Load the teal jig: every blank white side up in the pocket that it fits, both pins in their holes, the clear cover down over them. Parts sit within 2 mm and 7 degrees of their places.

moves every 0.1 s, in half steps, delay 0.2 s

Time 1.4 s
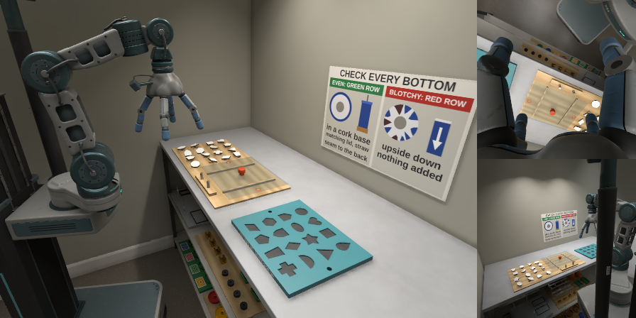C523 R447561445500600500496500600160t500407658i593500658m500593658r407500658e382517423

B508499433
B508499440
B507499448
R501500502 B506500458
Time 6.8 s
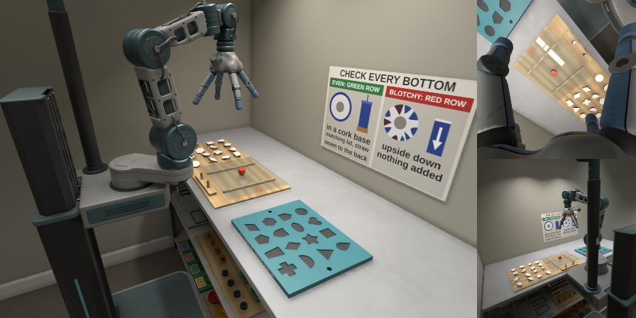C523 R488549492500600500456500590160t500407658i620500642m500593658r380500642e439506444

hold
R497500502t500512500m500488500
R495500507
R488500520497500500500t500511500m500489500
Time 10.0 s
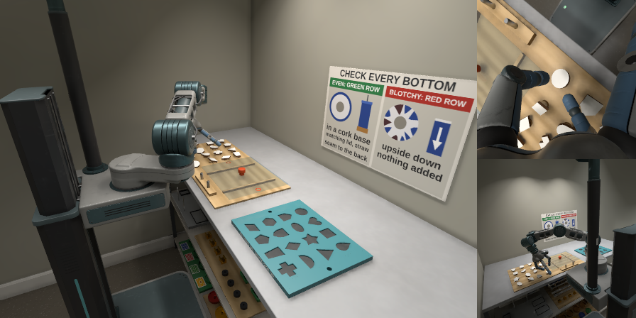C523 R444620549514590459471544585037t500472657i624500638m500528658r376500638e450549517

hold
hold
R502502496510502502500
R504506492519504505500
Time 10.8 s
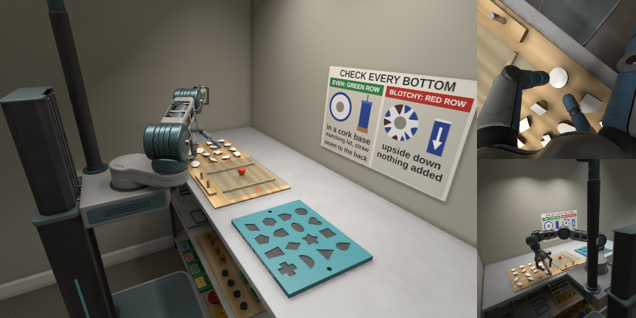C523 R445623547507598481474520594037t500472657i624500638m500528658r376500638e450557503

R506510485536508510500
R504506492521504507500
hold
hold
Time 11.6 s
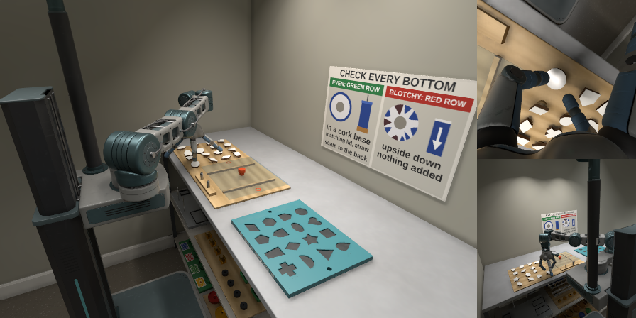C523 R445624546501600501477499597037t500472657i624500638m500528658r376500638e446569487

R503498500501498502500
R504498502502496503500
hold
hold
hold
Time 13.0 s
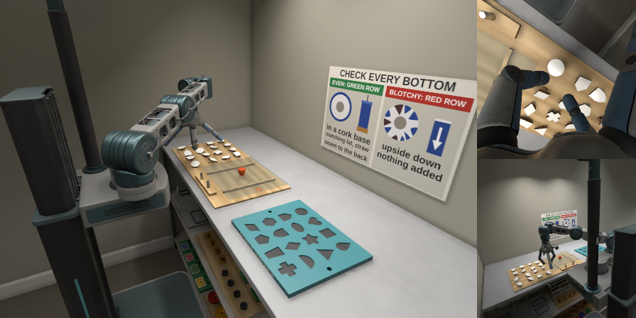C523 R446606546500600502475498597037t500472657i624500638m500528658r376500638e446551484

hold
R500500500
hold
hold
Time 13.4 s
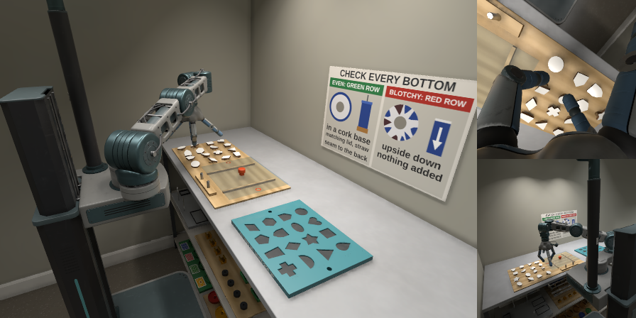C523 R446605546500600502475498597037t500472657i624500638m500528658r376500638e446550484

hold
R501498502
R502496506500500503500
R503494510498500507500
R505492516498500510500
R506490521498500510500e522472511
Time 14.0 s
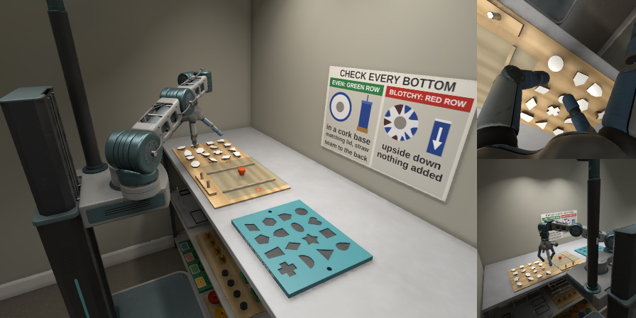C523 R446604547497600501475498597037t500472657i624500638m500528658r376500638e448548485

R508488527498502510500e523468512
R509486534498502510500e522464515
R511486540499502511500e526454523
R514488543500502510500e524456524
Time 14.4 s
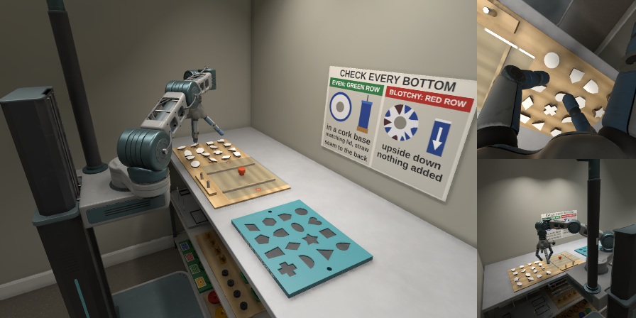C523 R447602552490599499476498597037t500472657i624500638m500528658r376500638e453541488

R515492547501502507500e518456526
R514494550502502506500e515456529
R514494550502502503500e511452532
R518498547503502500500
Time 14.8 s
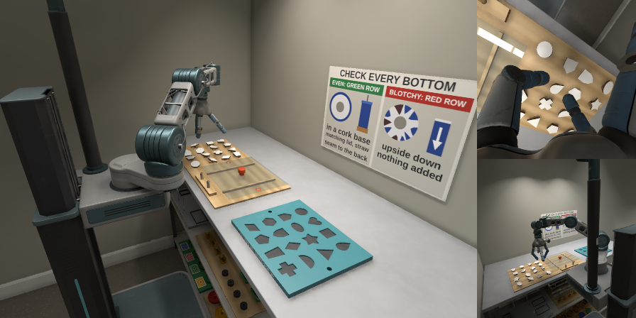C523 R450600561484599499477498597037t500472657i624500638m500528658r376500638e458530495

R517502543503502498500e497456531
R516506539503502495500e488446530
R514508530502502490500e480452523
R513510523501500489500e478464523
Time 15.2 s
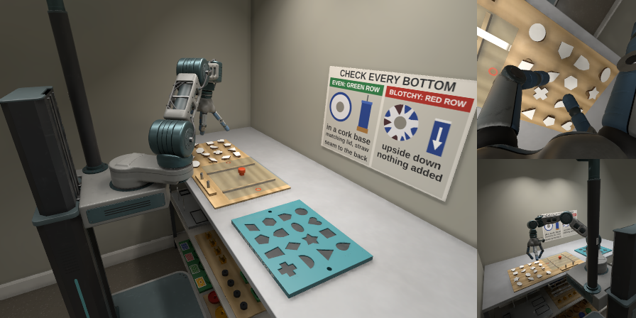C523 R453600570483599500479496598037t500472657i624500638m500528658r376500638e458521502

R514510514502500486500e473468521
R510512510500500484500e471474515
R510510502499498486500e473476514
R509508498498498488500e476480512
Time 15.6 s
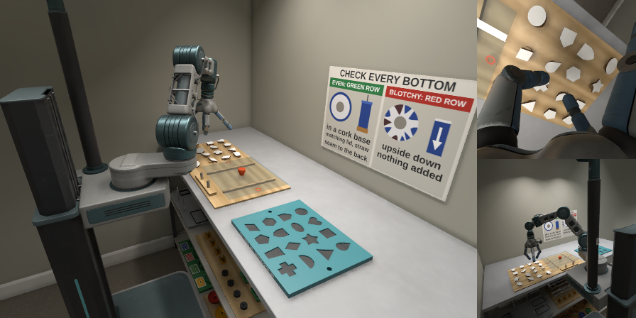C523 R456603575492600501479497598037t500472657i624500638m500528658r376500638e453515507

R507506497500498490500e478484508
R503506495498498491500e481490505
R502502496
hold
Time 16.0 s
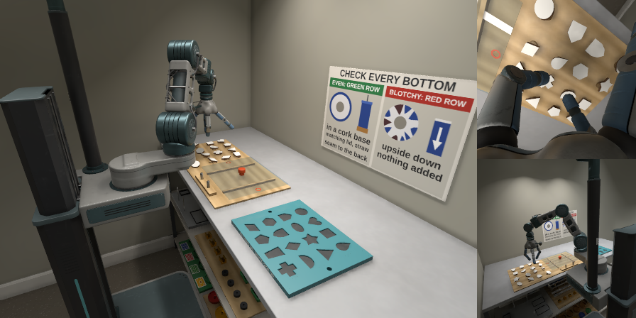C523 R458605575498600501477499597037t500472657i624500638m500528658r376500638e449511508

hold
hold
R496500488503498500500
R492500473506496501500
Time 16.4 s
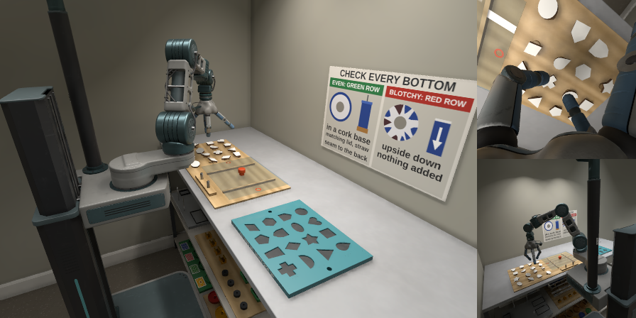C523 R458605574499600500477500597037t500472657i624500638m500528658r376500638e449511509

R483500444511490504500
R475506418517484509500
R469526394524478511500
R467550385529474510500
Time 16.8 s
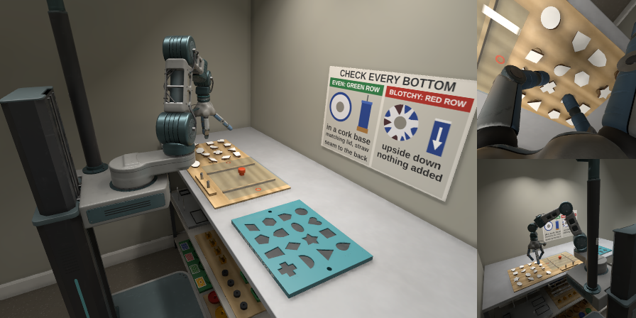C523 R454606561495599510469489594037t500472657i624500638m500528658r376500638e449508495

R470566401526476510500
R477566426523482510500
R487550454515488506500e513506474
R493528472508492504500
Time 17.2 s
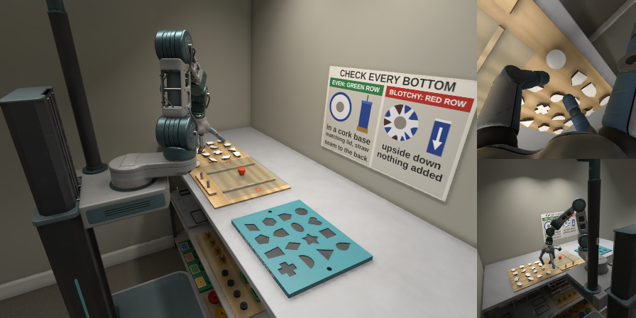C523 R449618544487596525457472586037t500472657i624500638m500528658r376500638e450505477

R496510485
hold
R501500502500500500500
hold
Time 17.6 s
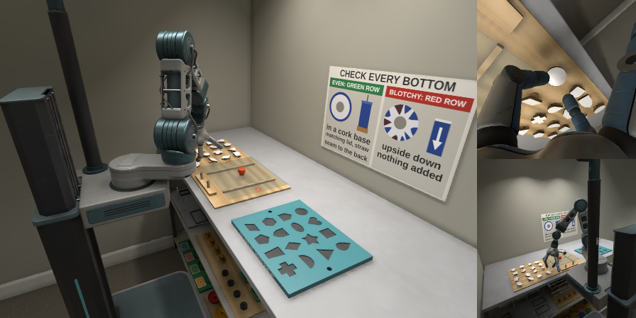C523 R448621541485595528454468583037t500472657i624500638m500528658r376500638e452506475

R500500500
R498510504
R496524508
R496536511e508518535
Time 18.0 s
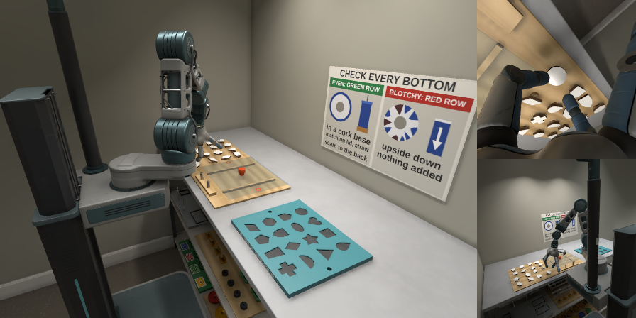C523 R447622541485595529454468583037t500472657i624500638m500528658r376500638e452506475

R496538511497500500500e506518533
R496532508e504518527
R496524508
R497514505
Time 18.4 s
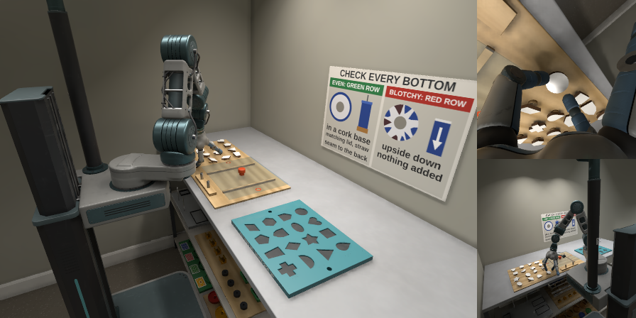C523 R447629543485595527454469583037t500472657i624500638m500528658r376500638e453510483

R500506503
R500502503
hold
hold
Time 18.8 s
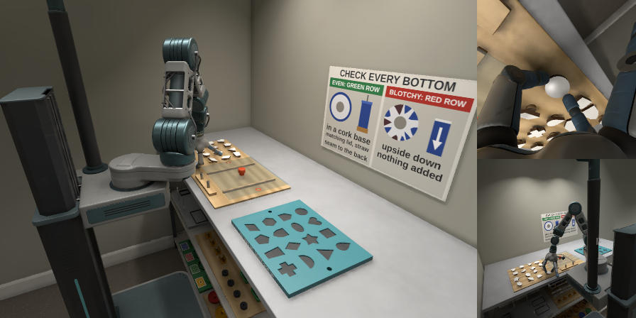C523 R446631544485595527454469583037t500472657i624500638m500528658r376500638e453511485

Rt500505500m500495500
hold
Rt500505500m500494500
Rt500499500m500494500
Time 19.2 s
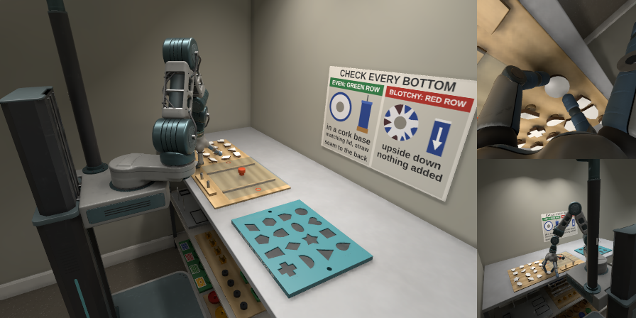C523 R446631544485595527454469583031t500475658i624500638m500525658r376500638e453511485

Rm500497500
Rt500505498i498500501m500494497r502500501
Rt500510497i494500505m500489494r506500505
Rt500512495i493500506m500484492r507500506
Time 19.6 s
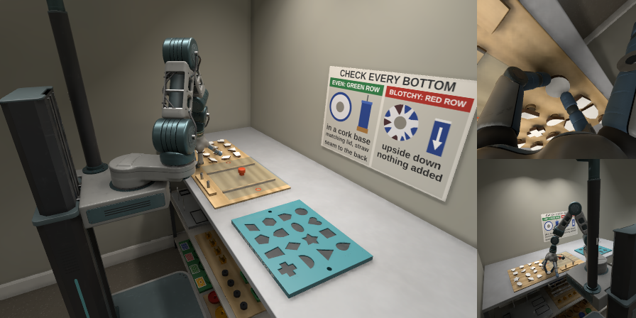C523 R446631544485595527454469583027t500476657i623500639m500522658r377500639e453511485

R500498500i493500505r507500505
R502488499i493500505r507500505
R500474500t500508497i493500505r507500505
R499464498i493500505r507500505
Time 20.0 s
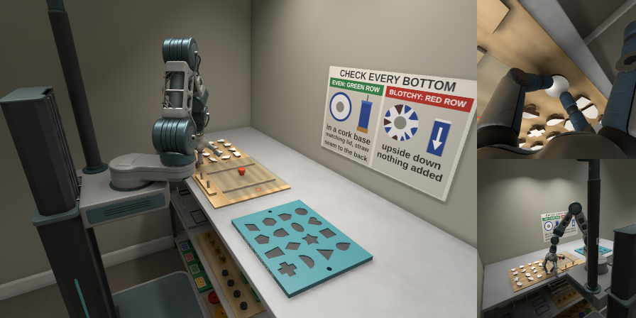C523 R446630544485595527454469583022t500480656i616500644m500520657r384500644e453510484

R498466501i493500505r507500505
R500480500i493500504r507500504
R500492500i493500504r507500504
Ri493500504r507500504
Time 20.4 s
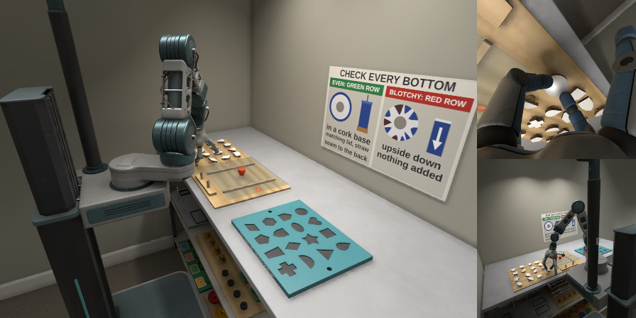C523 R446624544485595527454469583022t500480657i607500650m500520657r393500650e452508479

hold
Ri495500503r505500503
R502496499i495500503r505500503
R503486498
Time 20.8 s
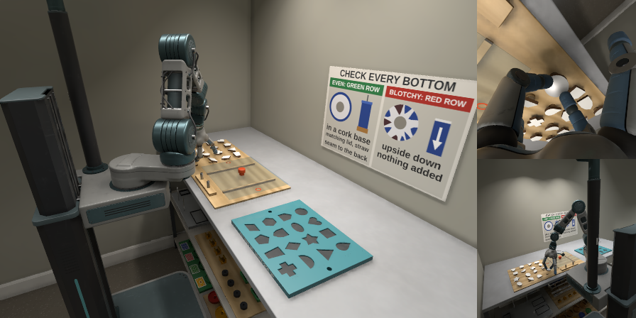C523 R446624544485595527454469583022t500480657i601500654m500520657r399500654e452508478

R519474485497502500500
R542464466496504498500
R572466443493504498500
R599476418492504496500
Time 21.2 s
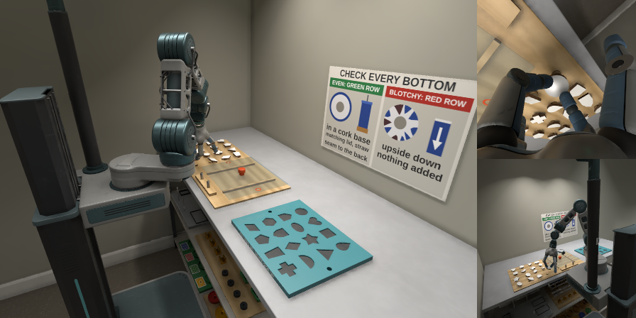C523 R451619541486595526455470584022t500480657i597500656m500520657r403500656e452507472

R616488405490506498500
R621494395490506498500
R624498393489506496500
R623500391489506496500
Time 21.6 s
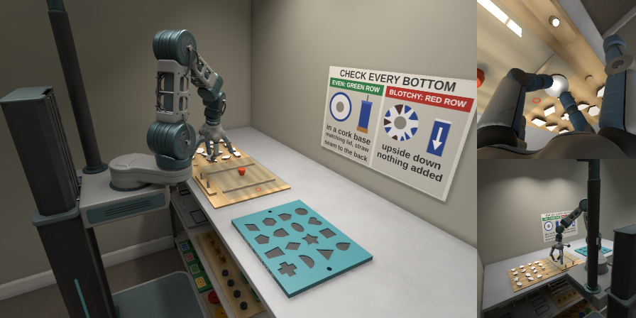C523 R477615519489597520458477588022t500480657i597500656m500520657r403500656e455506460

R619500389489506496500
R618502388488506494500
R619502387489508493500
R619504389489508493500
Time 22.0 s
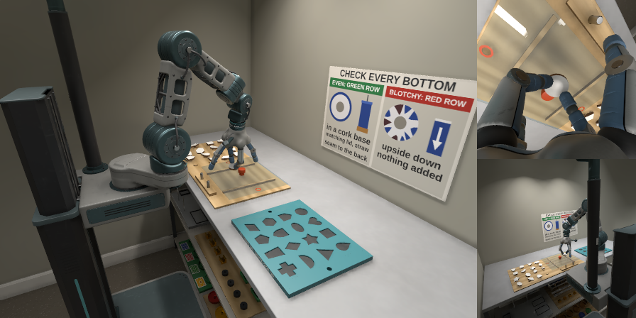C523 R502615495492599513461485591022t500480657i597500656m500520657r403500656e460507453

R621506388489506493500
R621510388489506493500
R617512391491506495500e564536474
R617516393491506495500e567542475
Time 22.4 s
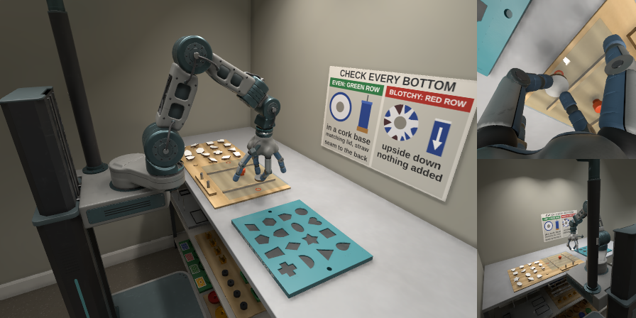C523 R524616474496600508464491593022t500480657i597500656m500520657r403500656e471511448

R607518404489506493500e563542480
R590518423491506495500
R564516446493504495500
R540512470496502495500
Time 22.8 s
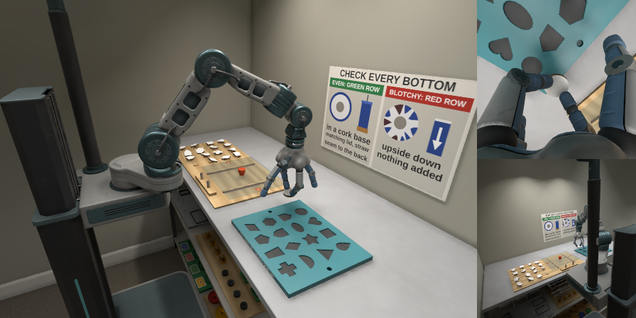C523 R548620452498600502469498595022t500480657i597500656m500520657r403500656e484520443

R521508488
R509502498498500497500
hold
hold
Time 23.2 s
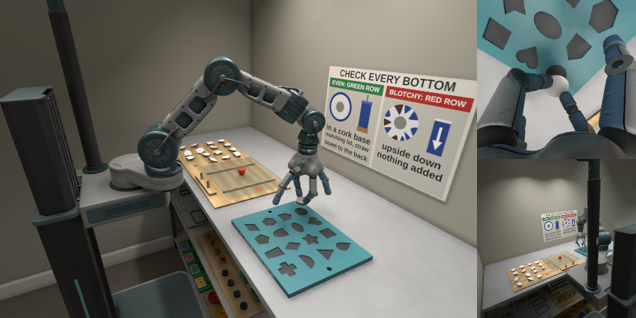C523 R552621449500600500469500595022t500480657i597500656m500520657r403500656e488523443

hold
R498532501500502500500
R497560500500504500500
R497554500
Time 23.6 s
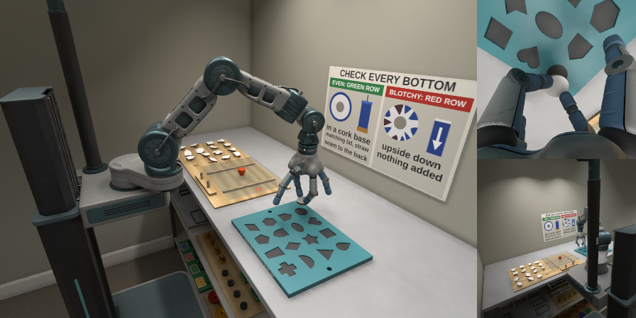C523 R552624449500600500469500595022t500480657i597500656m500520657r403500656e489524443

R500528500
R500512500
R500508500
R500506500
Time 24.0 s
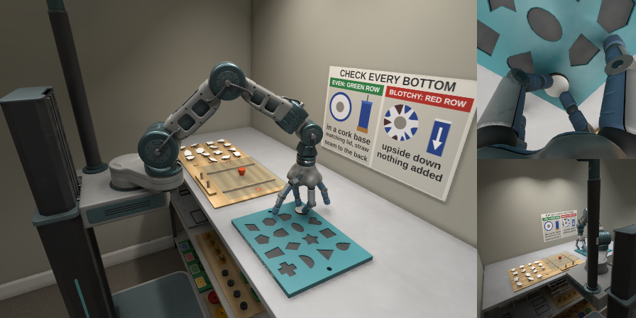C523 R552632449500600500471500596022t500479657i597500656m500520657r403500656e492527443

hold
R500504500
hold
hold
Rt500507496i503500499m500488494r497500499
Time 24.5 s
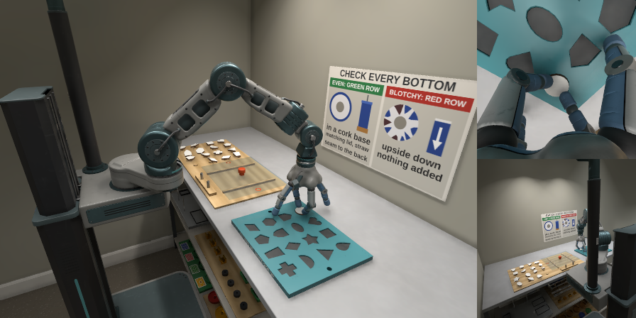C523 R552632449500600500470500596022t500479657i597500656m500520657r403500656e492527443

Rt500502498i513500493m500495497r487500493
Rt500496500i520500487m500503500r480500487
Rt500495501i518500488m500507501r482500488
Rt500494502i514500490m500508502r486500490
Rt500494502i510500492m500508502r490500492
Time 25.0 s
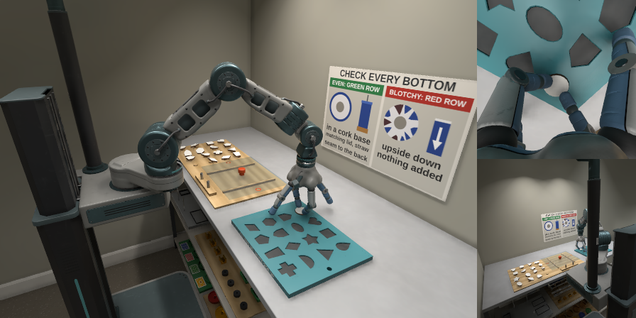C523 R552632449500600500470500596027t500476656i616500645m500522656r384500645e492527443

R500496500m500506501
R498486501m500504501
R493466511t500501500m500496500
R483444529
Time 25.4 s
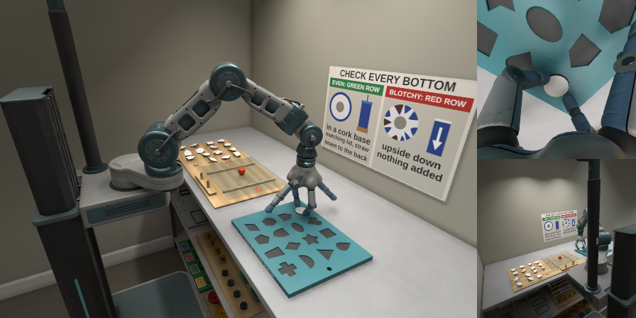C523 R551630450500600500471500596038t500472658i623500639m500529658r377500639e491526443

R463438560500502500500m500494500
R441446596t500503499m500497499
R425462621498504501500t500508497i499500501m500492496r502500501
R420476633500504503500t500502499i500500499m500497499r500500499
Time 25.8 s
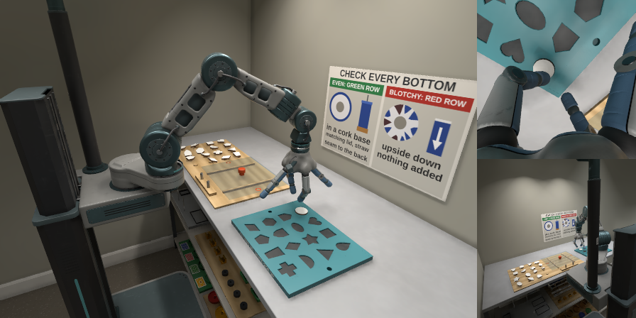C523 R542619465501600500472500596029t500474657i624500639m500523657r376500639e483518448

R418486637501504502500t500503498i499500501m500493497r502500501e458480549
R417490636501506502500t500505498i495500505m500490496r505500504
R417494636501506502500t500507497i493500506m500488495
R416498639501504502500r506500505
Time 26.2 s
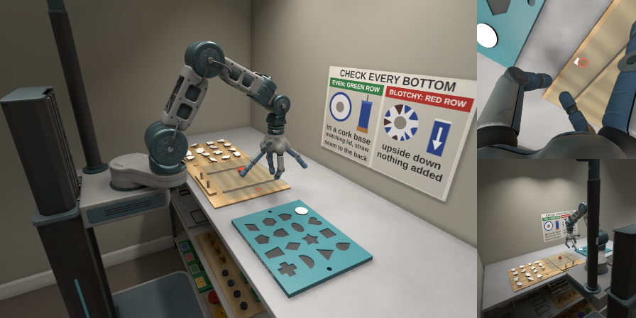C523 R527616489501600500476501597018t500479655i622500640m500516654r379500640e473513459

R418500637501504502500t500495503i504500496m500507504r495500496
R417500636501506502500t500497502i504500497m500505503r497500498
R417504636500506500500t500496503i507500494m500512505r495500496
R417506636500504500500t500499502r497500497
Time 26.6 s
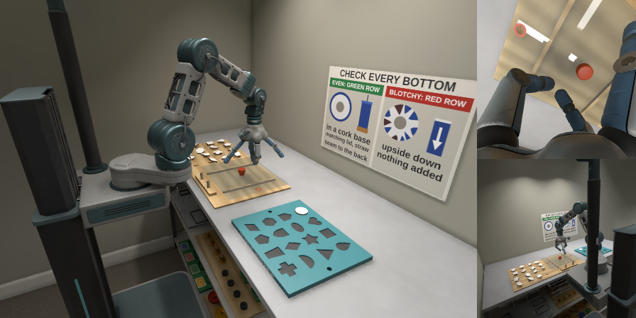C523 R507616522501600500480500598015t500480656i621500641m500514655r379500640e468511473

R418506635501504502500i502500498
R420508631501506502500
R429510619m500501501
R439512600500504500500e485526568
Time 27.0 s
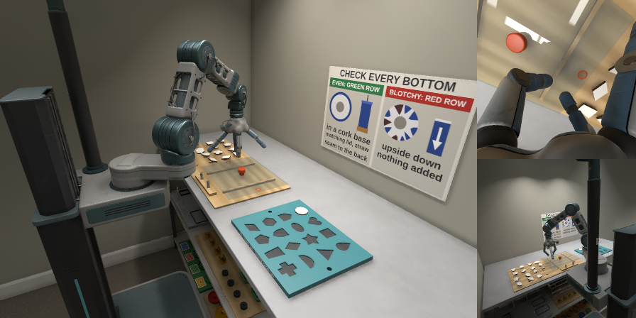C523 R491617546500600499483501599023t500479658i624500638m500521657r376500638e464514492

R457510571e489520550
R474506541
R488504520503500500500
R495502507
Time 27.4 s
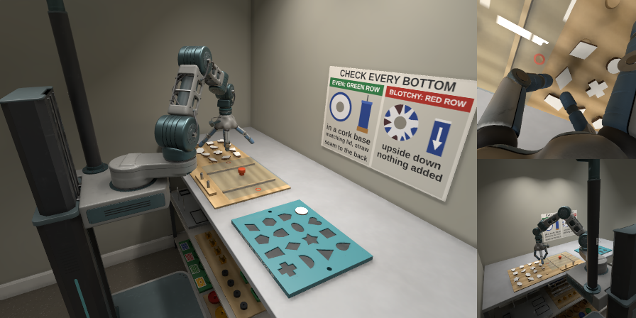C523 R481619562500600499485501599024t500479658i624500638m500521658r376500638e461517504

R500500500
hold
hold
hold
R501518502500498500500
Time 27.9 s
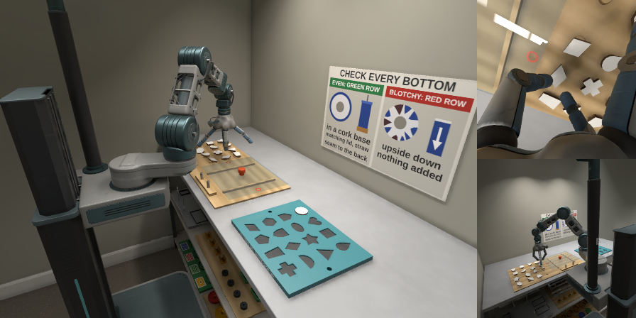C523 R481619563500600500485500599023t500479658i624500638m500521658r376500638e461518504

R501536504500496500500
R499544506500494500500
R499540506500494500500
R500530503
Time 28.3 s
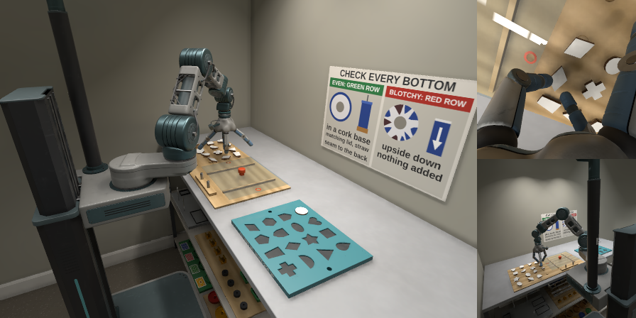C523 R481626564500600500482500598023t500479658i624500638m500521658r376500638e462520507

R500520500
R502512499
hold
hold
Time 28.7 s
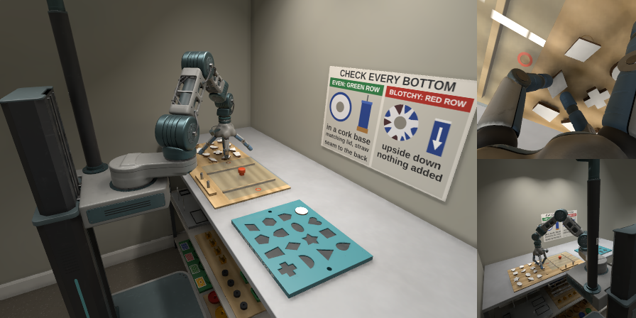C523 R481630564500600500481500598023t500479658i624500638m500521658r376500638e462522510

R500500500t500506500m500495500
hold
Rt500506500m500495500
Rt500506500m500495500
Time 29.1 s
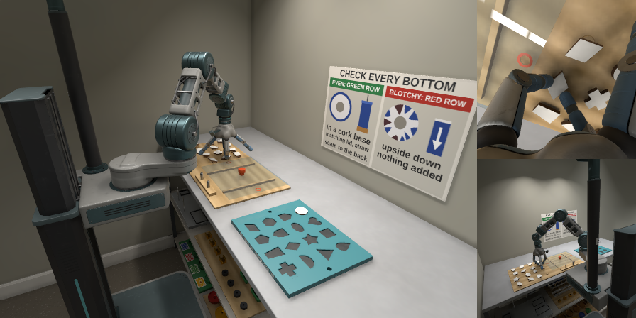C523 R481630564500600500482500598015t500484658i624500638m500518658r376500638e462522510

Rt500506500m500494500
Rt500506500m500494500
Rt500502499m500498499
Rt500505496i498500502m500493495r501500501
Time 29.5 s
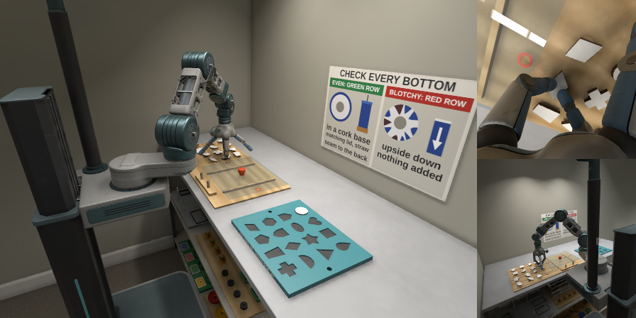C523 R481630564500600500482500598008t500488659i624500638m500515659r376500638e462522510

Rt500509494i493500506m500487492r503500503
Rt500512493m500483490r506500505
R500498500i493500505m500483491r507500505
R500486500i493500505r507500505
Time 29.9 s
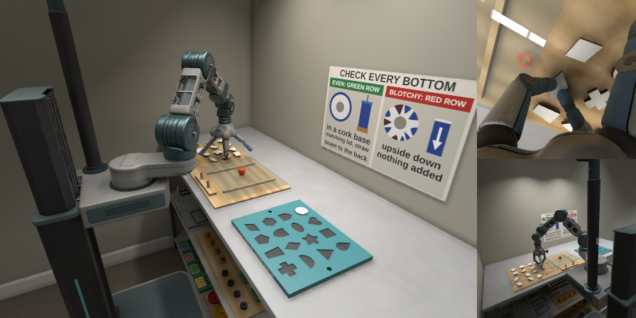C523 R481630564500600500482500598008t500488658i619500642m500515658r379500640e462522510

R500472500i493500505r507500505
R500466500i493500505r506500504
R500466500t500511494i493500505r505500504
R500478500i493500504r505500504
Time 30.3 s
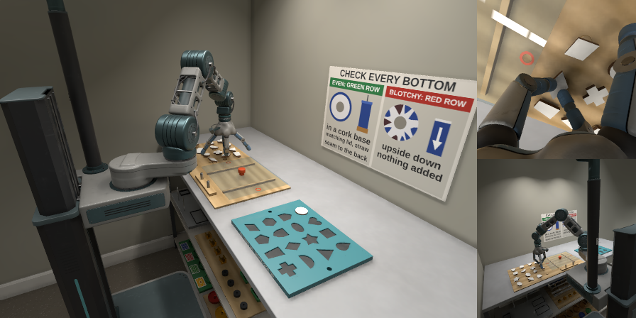C523 R481625564500600500481500598008t500488658i610500649m500515658r388500646e462520508

Ri493500504r505500503
Ri492500504r506500504
Ri492500504r507500504
hold
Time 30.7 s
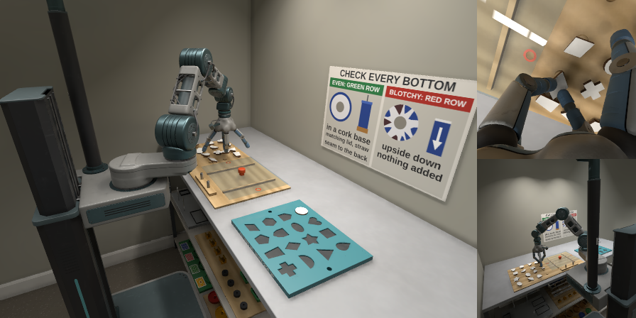C523 R481623564500600500482500598008t500488658i602500653m500515658r393500651e461519507

R500496497500502500500r505500503
R501486494500504500500r505500503
R504476476500510500500
R510468446500518500500r504500502
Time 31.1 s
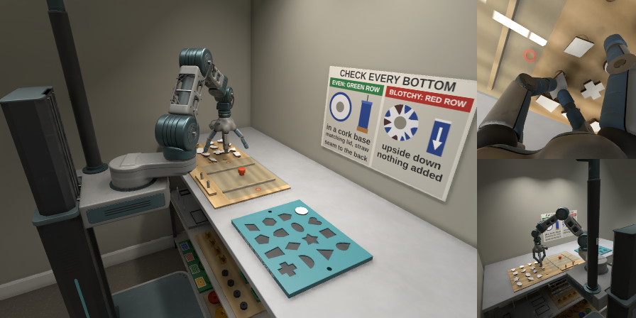C523 R481621564500600500484500599008t500488658i598500655m500515658r400500654e461518506

R519470405500528500500
R526478372500534500500
R528488352501538502500
R529496344500540503500
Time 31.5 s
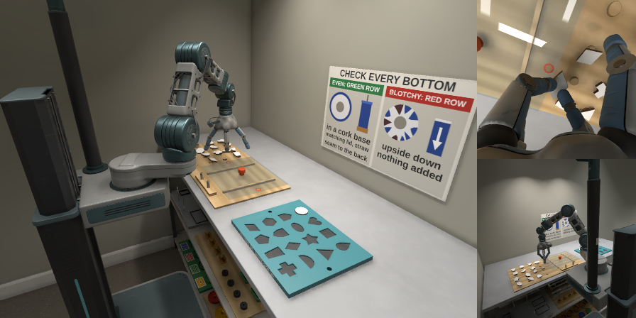C523 R485616542501600500505500600008t500488658i598500655m500515658r402500656e460512490

R529500341498542501500
R531500340497542500500
R531500340498542501500
R532502341498540501500
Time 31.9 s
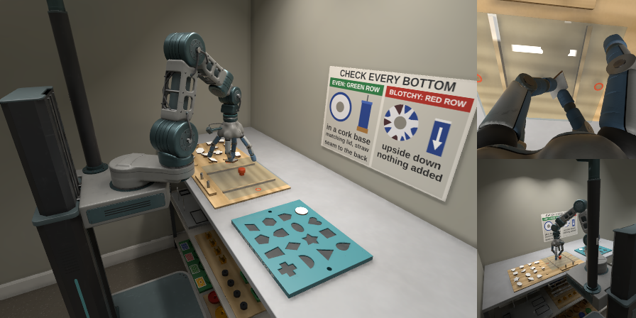C523 R491616513500600501531499595008t500488658i598500655m500515658r402500656e458507466

R532504341498540501500
R530506343497542500500e477500421
R529510341497542500500
R529514341500540500500
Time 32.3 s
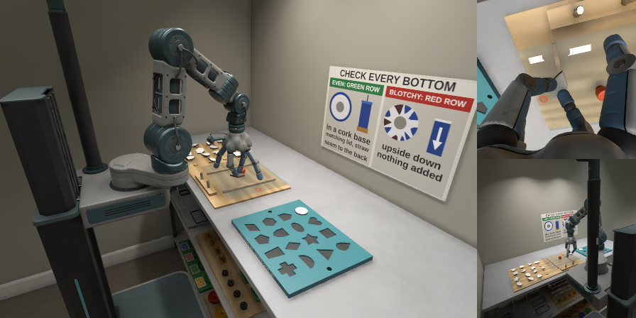C523 R498616479500600500558500581008t500488658i598500656m500515658r402500656e452505447

R531520344500540500500
R530526348497542500500
R526528363497538500500
R524530389499532498500
